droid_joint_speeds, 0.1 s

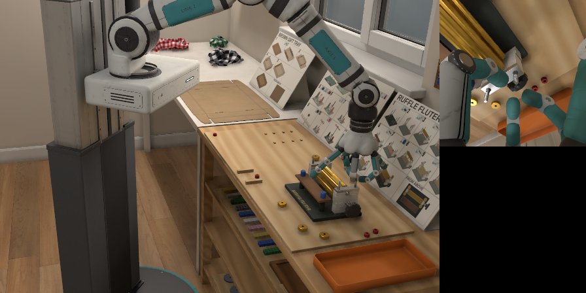R joints -12 58 77 -3 43 66, 687 121 122, 2 -3 -100, 61 -79 4, 25, tips 0 -22 132, 113 -37 129, 11 17 132, -12 17 132, -110 -35 132. Torso joints 767. Base. Camera 838 -1255 792, -35 85 -40, 92 39 3

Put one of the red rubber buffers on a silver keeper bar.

[-0.13, -0.31, 0.42, -0.01, -0.11, 0.14, 0.75, 0.000, 0.000, 0.000, 0.000, 0.000, 0.000, 0.000, 0.000, 0.000, 0.000, 0.000, 0.000, 0.000, 0.000, 0.000, 0.000, 0.000, 0.000, 0.00]
